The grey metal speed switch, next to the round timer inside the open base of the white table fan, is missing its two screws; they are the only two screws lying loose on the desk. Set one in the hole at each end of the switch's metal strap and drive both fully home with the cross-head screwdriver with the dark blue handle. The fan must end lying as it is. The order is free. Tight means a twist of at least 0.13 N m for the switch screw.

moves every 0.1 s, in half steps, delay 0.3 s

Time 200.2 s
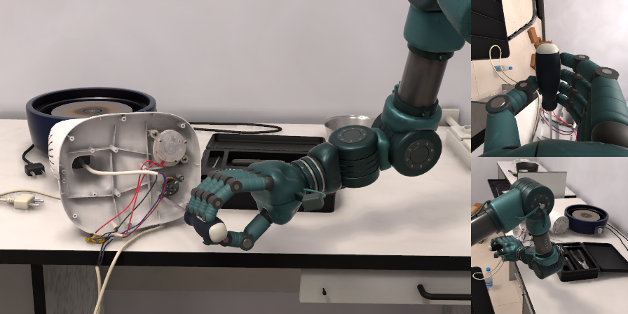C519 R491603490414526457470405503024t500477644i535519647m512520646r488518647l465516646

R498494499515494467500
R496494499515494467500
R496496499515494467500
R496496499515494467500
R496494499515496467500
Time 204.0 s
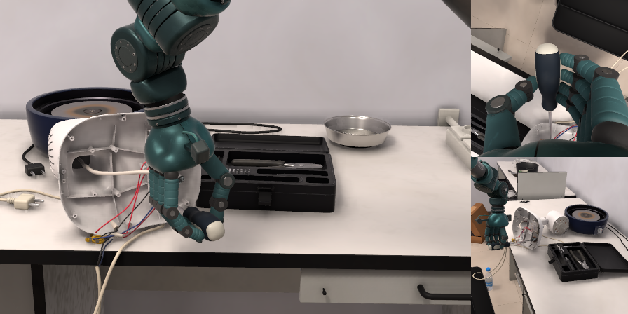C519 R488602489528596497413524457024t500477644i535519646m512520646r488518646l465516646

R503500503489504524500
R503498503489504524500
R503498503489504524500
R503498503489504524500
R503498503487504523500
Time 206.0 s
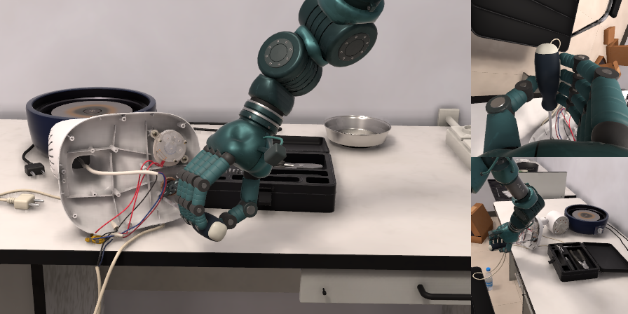C519 R490602490450579465423441476024t500477645i535519646m512520646r488518646l465516646

R503502503489502524500
R503504503489504524500
R501504502489504524500
R501504502490504522500
R503502503490504522500
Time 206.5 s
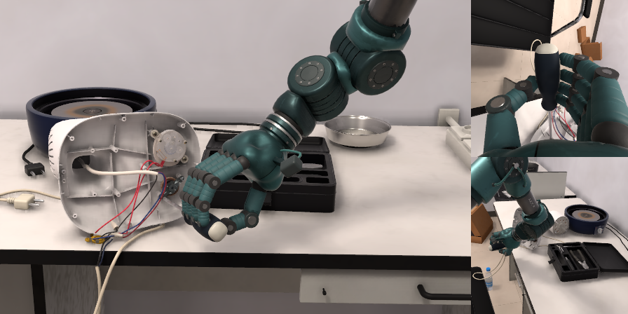C519 R491603490434563460437424484024t500476645i535518646m512519646r488518646l465515646

R501502502489504524500
R501504502489504524500
R501504502489504524500
R503504503489504524500
R501504502489504524500
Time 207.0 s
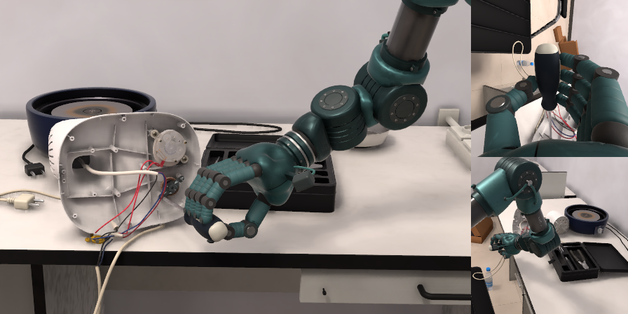C519 R491603490421543457455411495024t500476645i535518646m512519646r488518646l465515646

R501504502490502522500
R499502502494502515500
hold
hold
hold
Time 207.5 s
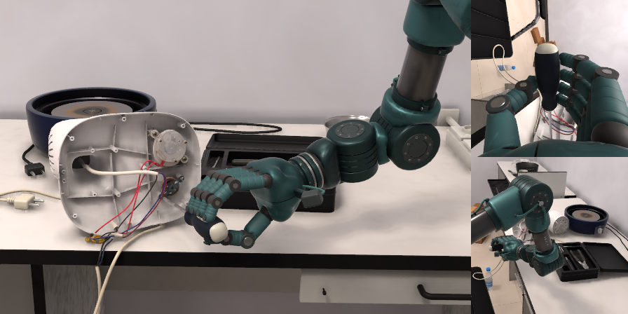C519 R491603491414527456469405502024t500476645i535518646m512519646r488518646l465515646

R501500498
R501500496
R501500496
R501500498501500498500
R499498498506498487500
R499496498511496476500
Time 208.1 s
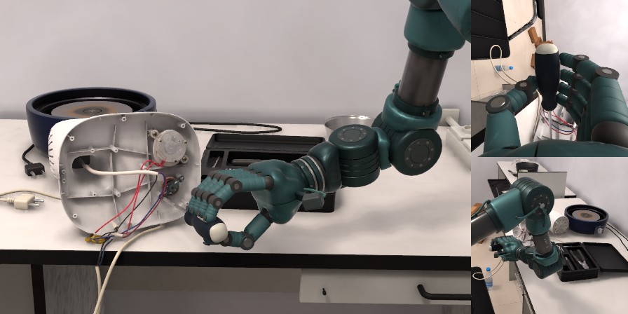C519 R491603490414526457470405503024t500476645i535518646m512519646r488518646l465515646

R498492499514494471500
R498494501515494469500
R496494499515494467500
R496494499515494467500t500528488i500489497l500491497
R496494499515494467500
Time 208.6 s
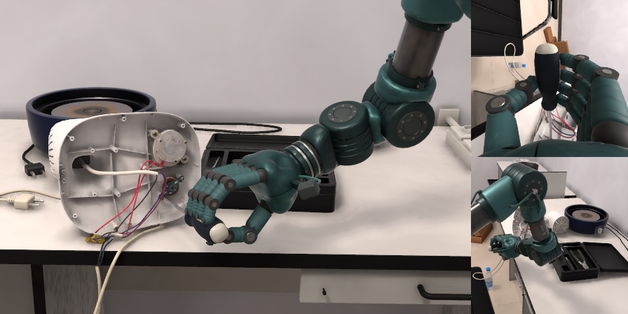C519 R491603490422546457452412493024t500476645i535518646m512519646r488518646l465515646

R496496499515496467500
R496496499515496467500
R496494499517494467500
R494494498517494467500
R494496498515494467500
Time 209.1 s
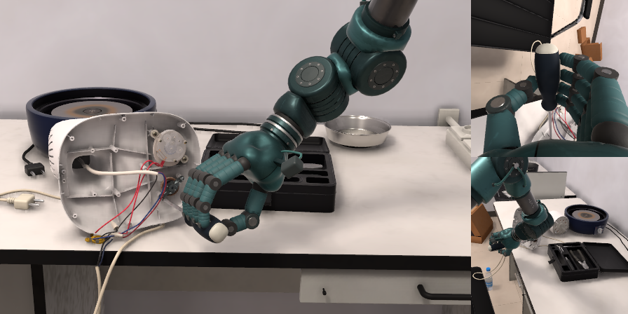C519 R491602490444574462428434479024t500476645i535519646m512520646r488518646l465516646

R494496498515494467500
R494496498515494467500
R495498496515496467500
R494498498515496467500
R494498498515494469500
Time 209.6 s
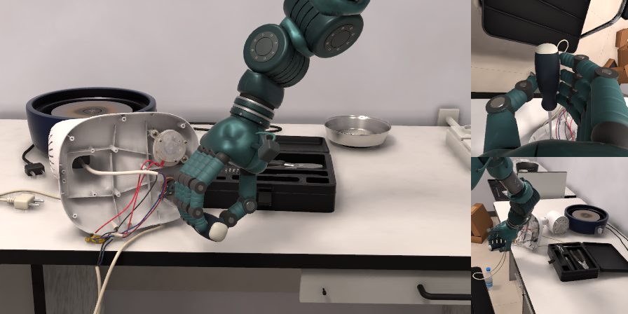C519 R490602489467590470415458468024t500476645i535519646m512520646r488518646l465516646

R495498496515494469500
R495500496517494467500
R495500496517494467500
R494500498515494467500
R494500498515496467500
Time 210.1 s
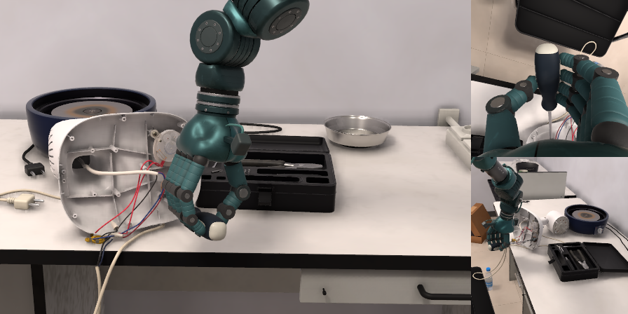C519 R489602489499599484409492460024t500476645i535519646m512520646r488518646l465516646

R495502496515496467500
R493502496515494469500
R497502497510496480500
hold
hold
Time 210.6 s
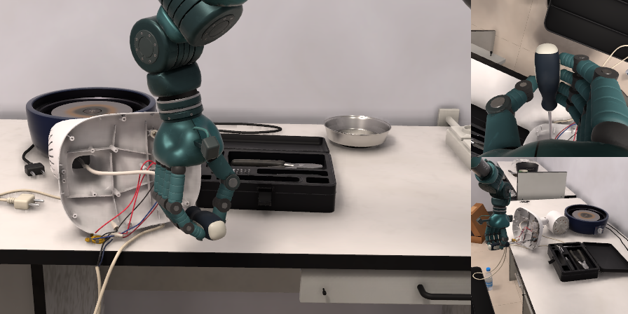C519 R488602489525597495412520458024t500476645i535519646m512520646r488518646l465516646

hold
hold
R498502501505498491500
R496502501509496484500
R494502498506498487500
hold
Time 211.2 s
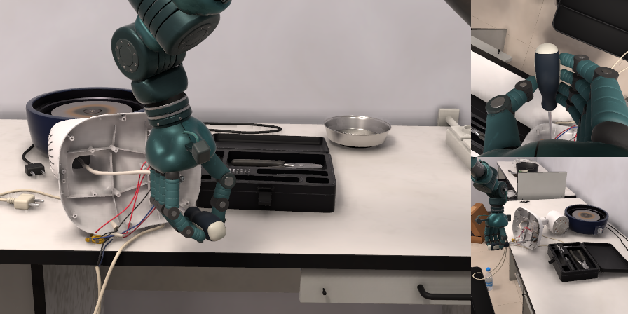C519 R489602489529596497413525457024t500476645i535519646m512520646r488518646l465516646

R500500500
R499498502
hold
hold
R500500500
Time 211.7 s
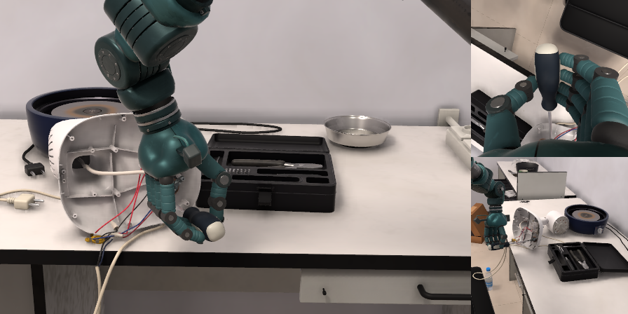C519 R488602489535593501416532457024t500476645i535519646m512520646r488518646l465516646

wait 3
R499500502499500502500
R499500502495500509500
R501500502493502519500
R503498505490504522500i500488495r500488495
R503498505489504524500
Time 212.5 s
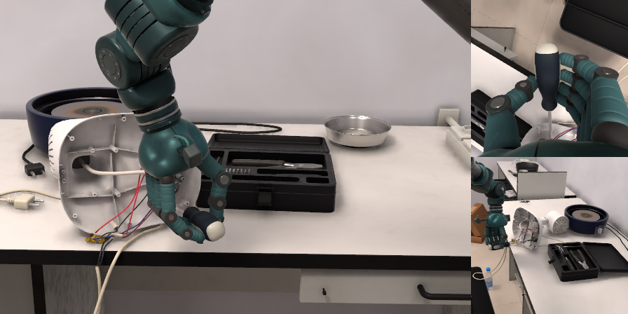C519 R488602489533594500415530457024t500476645i535519647m512520646r488518646l465515646

R503498505489504526500
R505498504489504526500
R505498505487504525500
R503500505487504525500
R503500503489504526500
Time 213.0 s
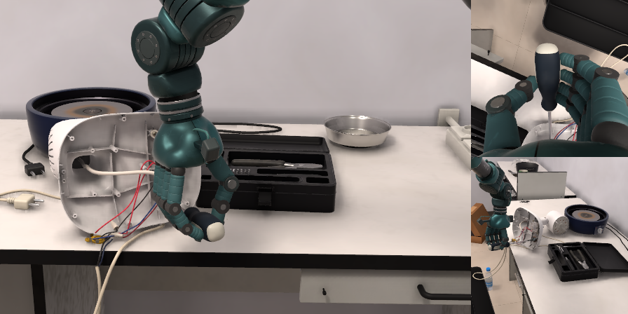C519 R488602489514599491410508458024t500476645i535519646m512520646r488518646l465515646

R503498503489504526500
R503498503487504525500
R503498503487504525500
R505500504489504526500
R505500504489504524500
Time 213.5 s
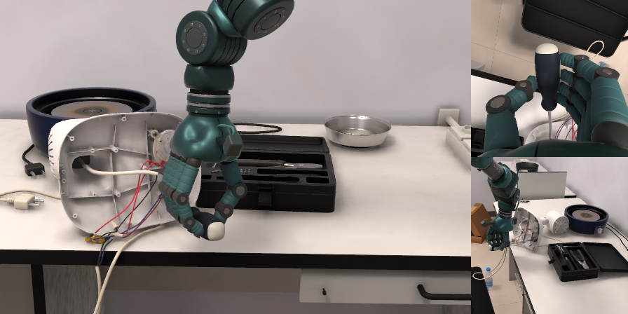C519 R489602490492598481409485462024t500476645i535519646m512520646r488518646l465515646

R503500503489504524500
R503502503487504523500
R505502504487504525500
R505502504489504526500
R503502503489504524500
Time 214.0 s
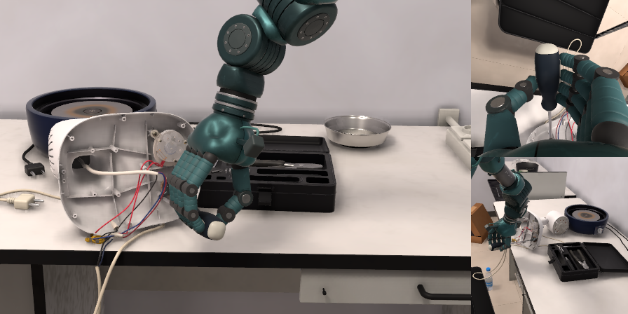C519 R489602490471592472413463468024t500476645i535519646m512520646r488518646l465516646

R503502503489504524500
R503502503489504524500
R503502503489504526500
R503502503489504526500
R503504503489504524500
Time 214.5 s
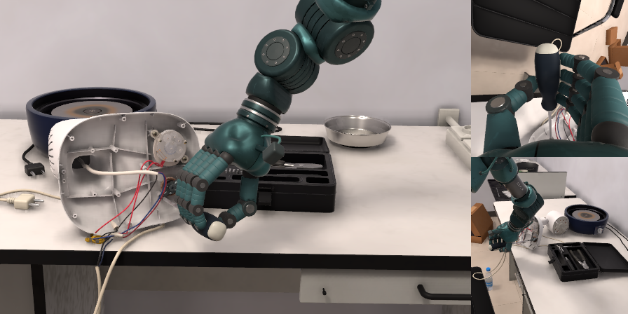C519 R490602490450579465423441476024t500476645i535519646m512520646r488518646l465516646

R503504503489504524500
R503504503487504525500
R503504503489504526500
R503504503489504526500
R503504503489504524500
